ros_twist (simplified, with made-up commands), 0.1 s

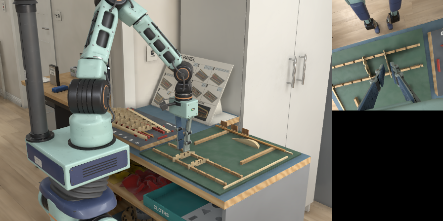R 403 -21 63, 0 0 -100, -1 100 0, 21. Base. Camera -592 -1081 701, 62 72 -33, 76 -65 -1

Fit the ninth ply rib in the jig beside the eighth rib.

twist: {linear: {x: -0.001, y: -0.007, z: -0.077}, angular: {x: 0.00, y: 0.01, z: -0.09}}
gripper: {position: 0.021}
cmd_vel: {linear: {x: 0.000, y: 0.000}, angular: {z: 0.00}}
